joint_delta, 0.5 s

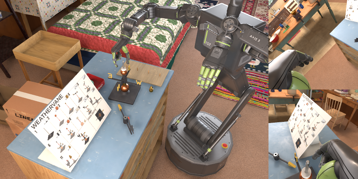R joints 48 72 -43 111 72 -53 53, 509 -288 229, 9 47 -88, 99 -15 3, 34, tips 15 13 124, 15 81 126, 6 43 74, -10 41 66, -22 40 59. L joints 125 49 -88 129 89 -102 94, 383 178 390, 0 0 -100, -95 -31 0, 96, tips 15 12 123, 21 -106 124, 4 -106 125, -13 -107 122, -28 -104 102. Torso joints 430. Base. Camera 1077 639 1059, -42 -59 -69, -81 58 -1

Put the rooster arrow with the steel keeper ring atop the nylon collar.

R503501502500505495499519t500485501i505516501m498512533r500500500l501499501 B500500500
